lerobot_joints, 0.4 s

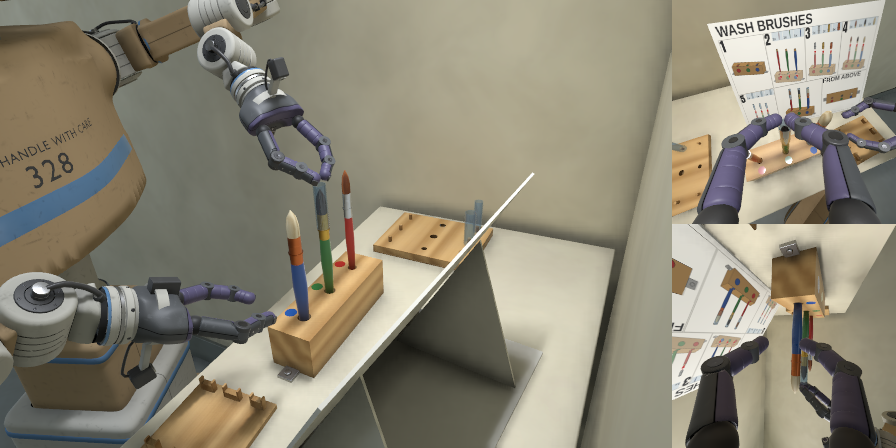R joints 76 73 -111 138 9 -27 -22, 401 -180 137, 68 61 -41, -67 74 0, 36, tips 0 -26 146, 0 26 147. L joints 110 15 -93 111 -52 -28 -129, 470 -41 256, 60 -55 -58, -67 -74 1, 2, tips 0 9 146, 0 -10 147. Torso joints 457. Base. Camera 588 -657 509, -14 87 -47, 99 12 -7
{"right_j1.pos": 76.0, "right_j2.pos": 72.8, "right_j3.pos": -111.2, "right_j4.pos": 138.0, "right_j5.pos": 8.9, "right_j6.pos": -26.5, "right_j7.pos": -22.4, "right_grip.pos": 28, "right_thumb_x.pos": 0.0, "right_thumb_y.pos": -26.1, "right_thumb_z.pos": 146.3, "right_index_x.pos": 0.0, "right_index_y.pos": 26.0, "right_index_z.pos": 146.6, "left_j1.pos": 109.6, "left_j2.pos": 15.5, "left_j3.pos": -92.6, "left_j4.pos": 111.4, "left_j5.pos": -52.5, "left_j6.pos": -27.8, "left_j7.pos": -129.2, "left_grip.pos": 1, "left_thumb_x.pos": 0.0, "left_thumb_y.pos": 8.6, "left_thumb_z.pos": 146.0, "left_index_x.pos": 0.0, "left_index_y.pos": -9.7, "left_index_z.pos": 146.5, "t1.pos": 456.8, "forward.pos": 0.0, "left.pos": 0.0, "turn_left.pos": 0.0}

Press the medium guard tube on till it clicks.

{"right_j1.pos": 76.1, "right_j2.pos": 72.8, "right_j3.pos": -111.2, "right_j4.pos": 137.9, "right_j5.pos": 8.9, "right_j6.pos": -26.5, "right_j7.pos": -22.3, "right_grip.pos": 28, "right_thumb_x.pos": 0.0, "right_thumb_y.pos": -26.1, "right_thumb_z.pos": 146.4, "right_index_x.pos": 0.0, "right_index_y.pos": 26.2, "right_index_z.pos": 146.6, "left_j1.pos": 108.1, "left_j2.pos": 15.7, "left_j3.pos": -93.5, "left_j4.pos": 111.8, "left_j5.pos": -51.3, "left_j6.pos": -29.4, "left_j7.pos": -130.2, "left_grip.pos": 0, "left_thumb_x.pos": 0.0, "left_thumb_y.pos": -0.6, "left_thumb_z.pos": 143.3, "left_index_x.pos": 0.0, "left_index_y.pos": 3.1, "left_index_z.pos": 142.0, "t1.pos": 456.8, "forward.pos": 0.0, "left.pos": 0.0, "turn_left.pos": 0.0}
